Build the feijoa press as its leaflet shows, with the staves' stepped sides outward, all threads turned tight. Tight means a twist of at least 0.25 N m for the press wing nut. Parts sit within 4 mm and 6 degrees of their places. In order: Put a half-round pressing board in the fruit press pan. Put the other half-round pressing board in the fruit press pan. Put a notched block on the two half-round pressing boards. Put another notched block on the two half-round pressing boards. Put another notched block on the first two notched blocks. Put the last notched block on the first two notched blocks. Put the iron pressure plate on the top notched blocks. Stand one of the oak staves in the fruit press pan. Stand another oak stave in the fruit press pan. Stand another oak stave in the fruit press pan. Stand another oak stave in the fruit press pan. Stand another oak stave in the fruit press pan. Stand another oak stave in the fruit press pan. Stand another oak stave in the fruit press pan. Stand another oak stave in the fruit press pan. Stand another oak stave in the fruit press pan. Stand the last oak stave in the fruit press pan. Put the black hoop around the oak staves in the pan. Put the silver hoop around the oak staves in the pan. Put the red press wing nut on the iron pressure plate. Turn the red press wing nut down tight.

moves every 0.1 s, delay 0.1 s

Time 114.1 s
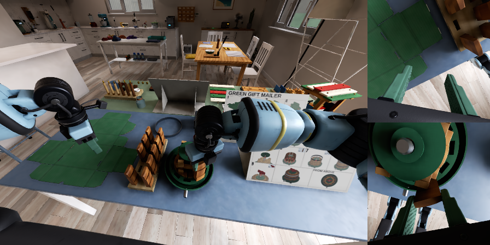C542 R515609308500600500591500541040e590547290 L418595321500600500564500423053e362544267

R500506500
R500506500
R500505500
R500505500
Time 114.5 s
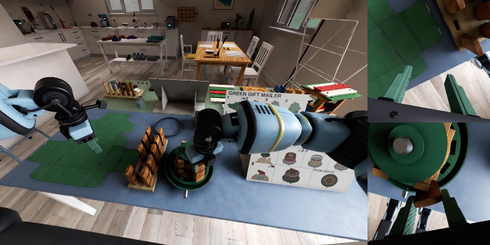C542 R515611308500600500591500541040e590548290 L418595321500600500564500423053e362544267

hold
hold
hold
R500500501500500500510
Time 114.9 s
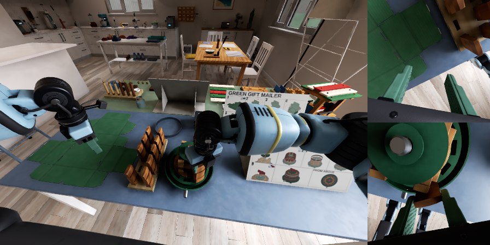C542 R515612308500600500591500541040e590549290 L418595321500600500564500423053e362544267

R500500501500500500509
hold
hold
hold
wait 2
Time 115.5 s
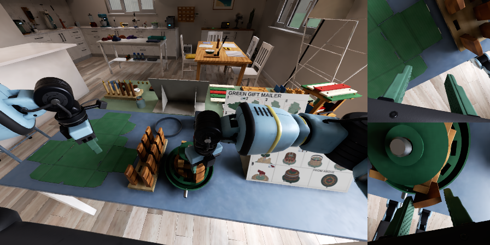C542 R515612309500600500591500541049e589549290 L418595321500600500564500423053e362544267

hold
R500492499 L506504497500506500492
R502481499 L515508493500514500500
R507466499 L529515487500525500500e508501513
R516457499 L540521482500535500500e512502519
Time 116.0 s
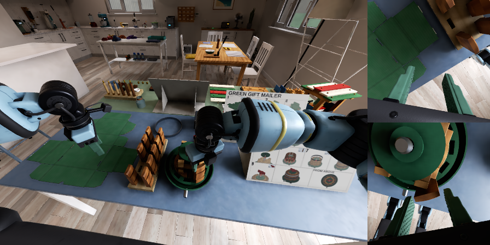C542 R516604308500600500591500540049e591544290 L424598318500600500547500412045e364544270

R534465496 L545524480500540500500
R551480494 L544523480500539500500
R561493493e552495468 L534518485500530500500
R563498492 L522511490500519500500
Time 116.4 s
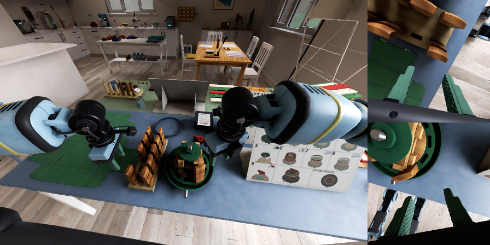C542 R539594306499600500591501541049e608539280 L443608310500600500492500400045e370547280

R562501492 L510505495500509500500
R562501492
R562501492
R562501492e534501452
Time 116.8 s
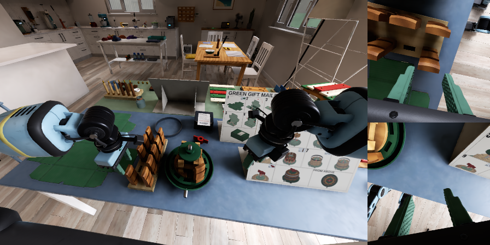C542 R562594303499600500591501541049e628541261 L444609309500600500487500401045e372548282

R562501492
R562501492500500499500
R560502492
R555500494
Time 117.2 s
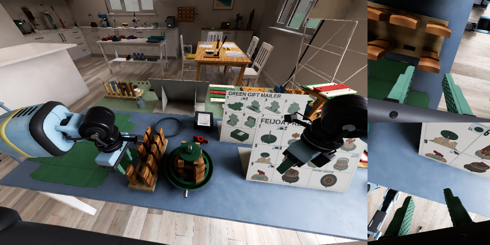C542 R591595300499600500591501541049e639543241 L444609309500600500487500401045e372548282

R541500495
R526501497
R512500499
hold
